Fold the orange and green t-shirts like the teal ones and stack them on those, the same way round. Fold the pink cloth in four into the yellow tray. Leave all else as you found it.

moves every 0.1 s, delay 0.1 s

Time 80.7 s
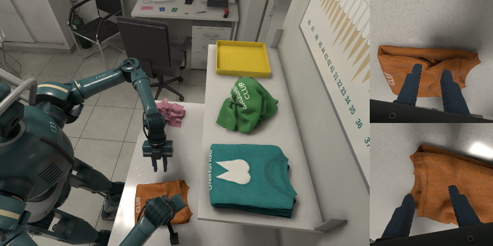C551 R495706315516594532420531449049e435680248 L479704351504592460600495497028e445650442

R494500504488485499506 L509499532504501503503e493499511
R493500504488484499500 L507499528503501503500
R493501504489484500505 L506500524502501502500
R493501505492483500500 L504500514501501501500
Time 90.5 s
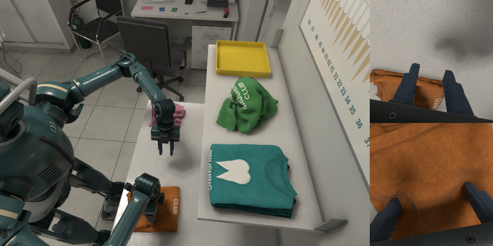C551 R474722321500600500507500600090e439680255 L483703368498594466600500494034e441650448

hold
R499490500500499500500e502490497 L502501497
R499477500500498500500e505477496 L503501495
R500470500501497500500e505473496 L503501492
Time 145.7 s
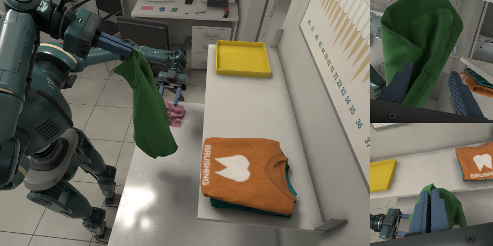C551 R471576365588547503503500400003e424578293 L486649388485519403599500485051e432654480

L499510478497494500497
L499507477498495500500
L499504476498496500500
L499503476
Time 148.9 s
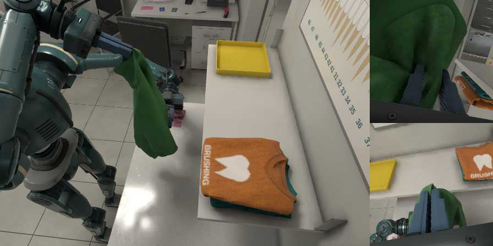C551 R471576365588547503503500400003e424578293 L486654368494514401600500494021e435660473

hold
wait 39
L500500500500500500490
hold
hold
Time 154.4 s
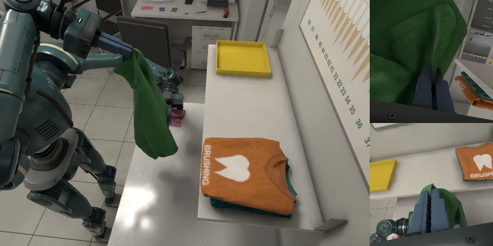C551 R471576365588547503503500400003e424578293 L486654368495514401600500494003e435660473

hold
hold
hold
hold
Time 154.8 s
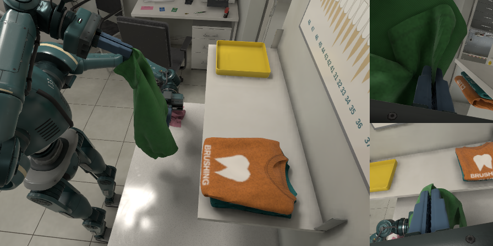C551 R471576365588547503503500400003e424578293 L486654368495514401600500494003e435660473

hold
hold
hold
hold
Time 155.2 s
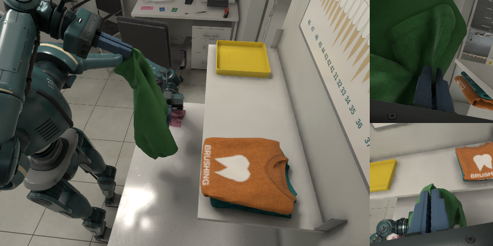C551 R471576365588547503503500400003e424578293 L486654368495514401600500494003e435660473

hold
hold
hold
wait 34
R499500494 L499498505503500498500
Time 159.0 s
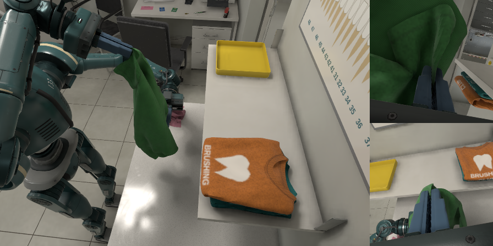C551 R471576365588547503503500400003e424578293 L486654368495514401600500494003e435660473

R499500489 L499496510506499495500
R498501485500500501500 L499493513508498493500
R498502484500500502500 L499492514509498493500
R498503482 L498491516510498492500
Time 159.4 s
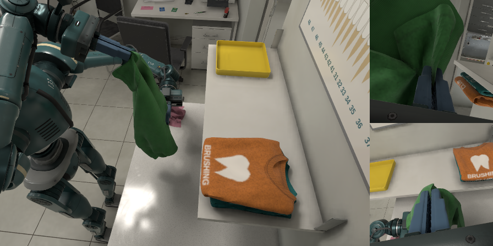C551 R471577362588547503503500400003e423579290 L485652371497521402600494496003e434656476

R498503481500499501500 L498490517510497491500e494477515
R498504480500499502500 L498488518511497490500e493476515
R498505479 L497486519512497489500e493477513
R498506479500500502500 L497484519512498489500e493476512
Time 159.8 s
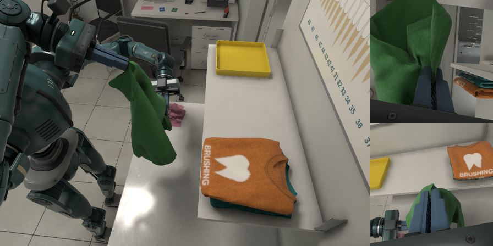C551 R470578354587549504504500400003e422581282 L484648378504535406598483498003e432647482

R497507479500500502500 L496483518513497489500e492476512
R497507479500500502500 L496481517513497488500
R497508479500500502500 L495479517514497488500
R498508480500499502500 L496478516514496488500
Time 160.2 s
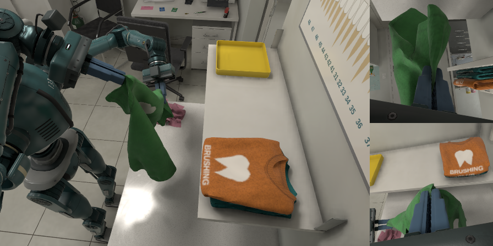C551 R469581345586552504504500400003e420585275 L483641385515550415594467497003e429638487

R498509481 L495477514513494489500
R498510482500499501500 L495476513512492489500
R498512483499499502500 L494474513512491489500
R498513484 L494472513512491489500
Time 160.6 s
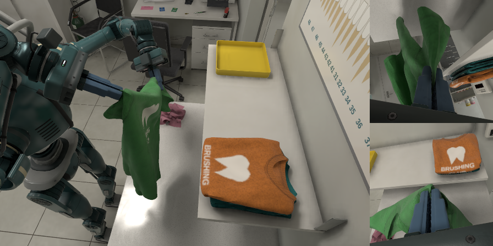C551 R469584337585553505505500400003e418590267 L480631391531562427588453497003e426629489

R498514485500500502500 L494471513512491489500
R498514485 L493471511512491490500
R498515486500499501500 L493471510511492490500
R499515487500499501500 L492471509510492491500
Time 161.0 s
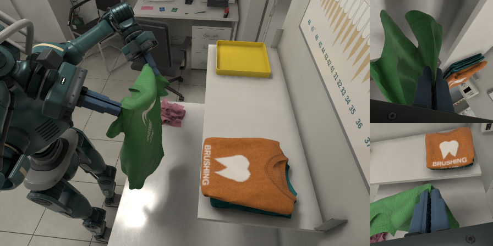C551 R468590330583555505506500400003e415595261 L477620397549567444580440499003e426620488

R499514489500499501500 L492472509510492491500e499475493
R499514491500499501500 L493473507509493492500
R498513492500499501500 L493475506508494493500
R499512492 L494477505507495494500
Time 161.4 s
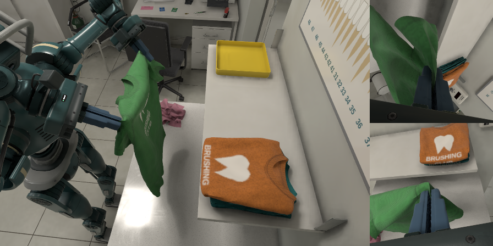C551 R468595326583556506507500400003e413601256 L475609400562567458573431498003e426610486

R499510494500500501500 L495481504506495494500
R499506497 L497489502504497496500
R500502499 L499496501
hold
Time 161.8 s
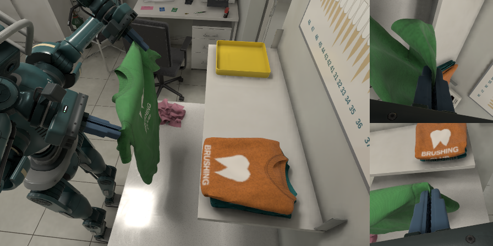C551 R467600323582557507508500400003e411604253 L472600402570564470567426496003e426604483

hold
hold
hold
hold
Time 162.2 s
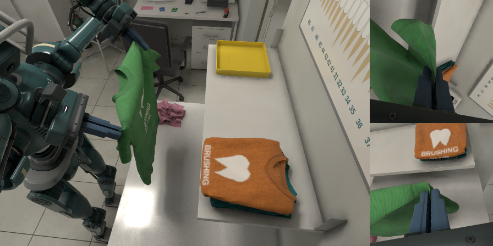C551 R467600323582557506508500400003e411604253 L472600402570564470567425496003e426604482

hold
hold
hold
hold
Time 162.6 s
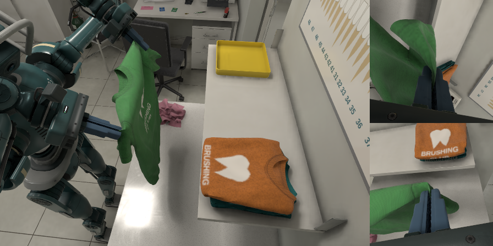C551 R467600323582557506508500400003e411604253 L472600402570564470567425496003e426604482

hold
hold
hold
hold
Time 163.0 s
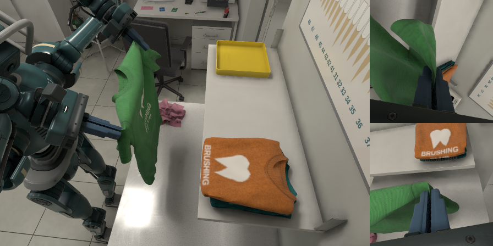C551 R467600323582557506508500400003e411604253 L472600402570564470567425496003e426604482

hold
hold
B499500500
B492499500
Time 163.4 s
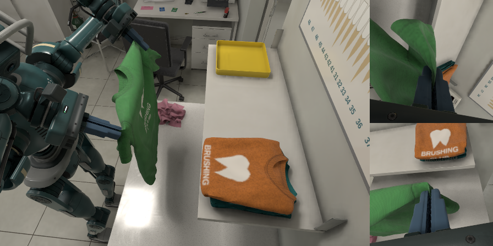C551 R467600323582557506508500400003e411604253 L472600402570564470567425496003e426604482

B478498500
B462497500
B450496499
B442495499
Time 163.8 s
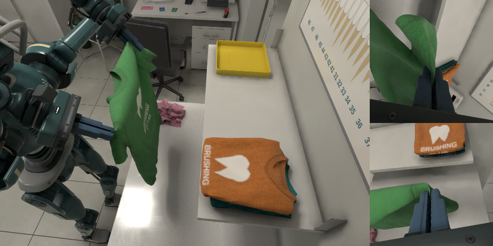C551 R461601323581558506508500400003e403604253 L465601401570565470567426496003e418604482

B440494499
L500500500 B443495500
B451496500
B463497500
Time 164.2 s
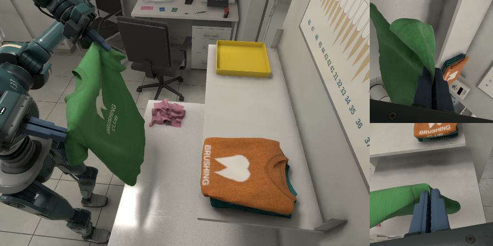C551 R435600321582557506508500400003e378604252 L439600400570564470566425496003e394604481

B477498500
hold
hold
hold
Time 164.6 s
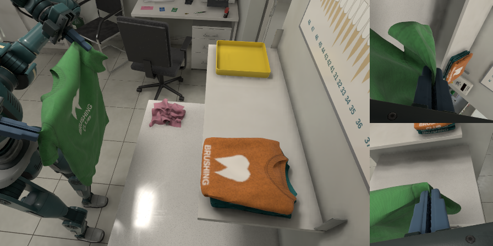C551 R423600321582557506508500400003e367604251 L427600400571564470566425496003e383604481

hold
hold
hold
hold
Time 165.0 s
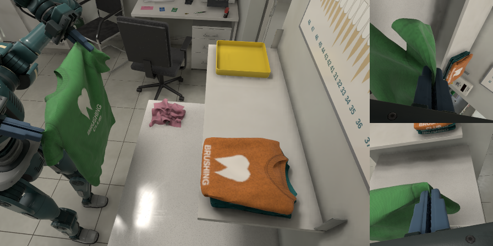C551 R424600321582557506508500400003e368604251 L429600400570564470567425496003e383604481

hold
hold
hold
R500503500 L500503500
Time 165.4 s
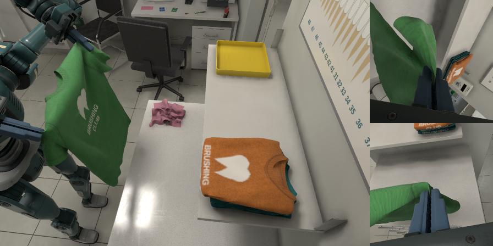C551 R424600321582557506508500400003e368604251 L429600400570564470567426496003e383604481

R500509500e500509500 L500509500e500509500
R500517500e500517500 L500517500e500518500
R500524500e500523500 L500524500e500523500
R500526500e500524499 L500527500e500524502
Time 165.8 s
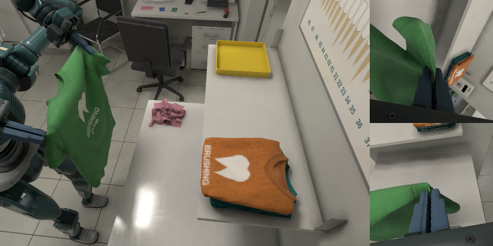C551 R424604321582557506508500400003e368607251 L429604400570564470567425496003e383608481

R500524500e500523499 L500524500e500523501
R500522500e499522500 L500522500e500522500
R500522500e500522500 L500521500e500522500
R500521500e500522500 L500521500e500521500
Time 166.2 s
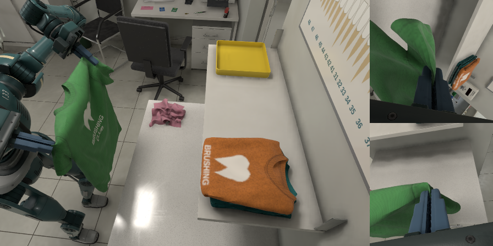C551 R424615321582557506508500400003e368617251 L429615400570564470566425496003e383618481

R500521500e500521500 L500521500e500521500
R500519500e500520500 L500520500e500521500
R500515500e500518501 L500515500e500518499
R500507500e500511502 L500507500e500511498
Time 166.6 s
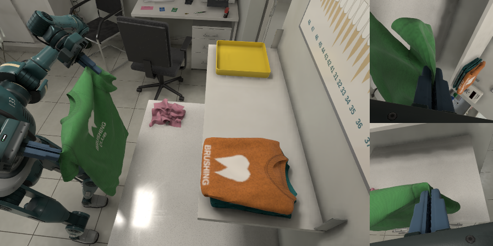C551 R424623321582557506508500400003e368626251 L429624400570564470567425496003e383627481

hold
hold
hold
hold
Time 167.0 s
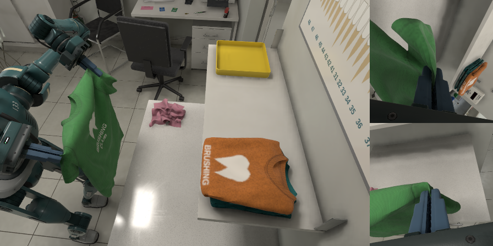C551 R424625321582557506508500400003e368628252 L429625400570564470567425496003e383629481

hold
hold
hold
hold
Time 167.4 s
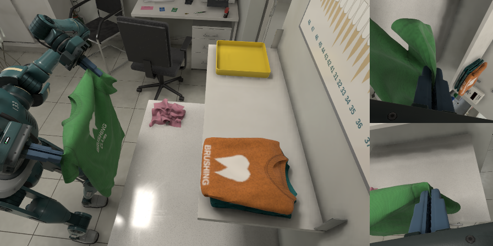C551 R424625321582557506508500400003e368629252 L429625400570564470567425496003e383629481

hold
hold
hold
hold
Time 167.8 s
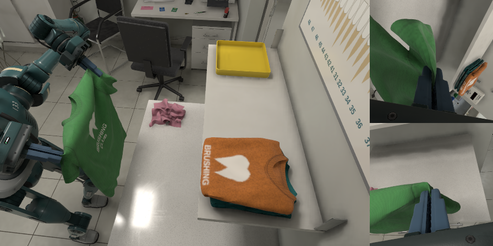C551 R424625321582557506508500400003e368629251 L429625400570564470567425496003e383629481

hold
hold
hold
hold
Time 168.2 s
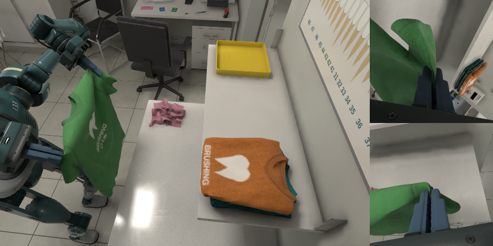C551 R424625321582557506508500400003e368629251 L429625400570564470567425496003e383629481

hold
hold
R499510500500500501500 L500510500500500501500
R499520500500500503500 L500519501500500502500
R500527500500500504500 L500525501500500503500
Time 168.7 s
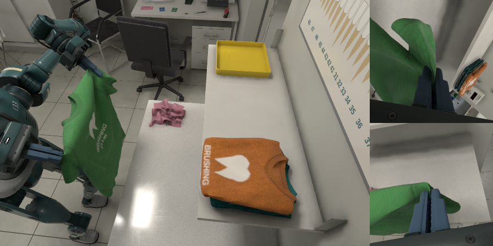C551 R424626321581558506508500400003e368629251 L429627400570565470567426496003e383630481

R500527499500500504500 L500527500500500504500
R500529499499500505500 L500528500500500504500
R500529500499500505500 L500528500501500504500
R500528500500499505500 L500527501501500504500
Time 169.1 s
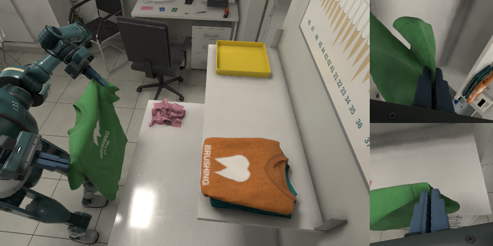C551 R424636321579562506507500400003e368633249 L429636400567568470570429496003e383635483

R502525500500499505500 L502526501500500504500
R509523499500500505500 L508524500500500504500
R517520499499500505500 L516521499500500504500
R528519498500500505500 L526519499500500503500
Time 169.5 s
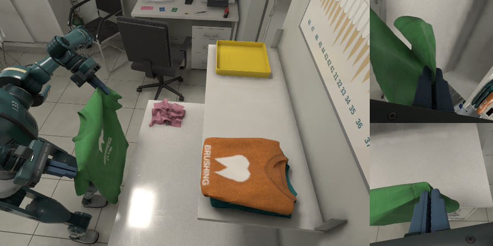C551 R426649321573568506508500400003e369638249 L430648400563572470574433496003e383639485

R536517497500500504500 L533518498500500503500e509506494
R540517496500500504500 L538518498501500503500
R541518496500500504500 L540518498501500503500
R539520497500500504500 L537520498500500503500
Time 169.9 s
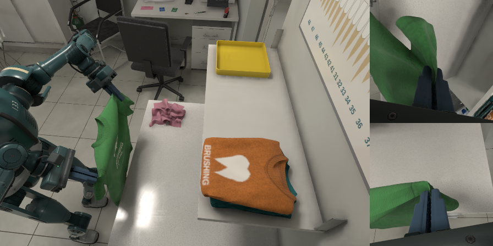C551 R439656320568573506508500400003e374641251 L443656400559575471578437495003e387642482

R536520497500500503500 L535521498500500502500
R534521497499500502500e512505509 L533522498500500502500
R534521497499500502500 L533522498
R534522497500500503500 L532523499500500501500
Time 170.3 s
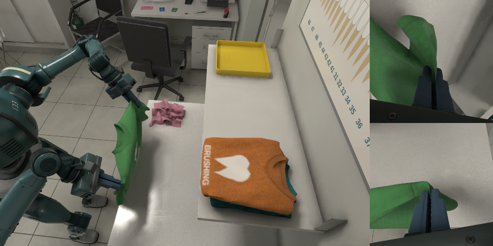C551 R455665319564576505508500400003e380644255 L458665399556578471580440495003e393646478

R534523497500500503500 L532524499500500502500
R533523497500500502500 L531523498500500502500
R532523498500500502500 L530523498500500502500
R531523498500500503500 L529523498
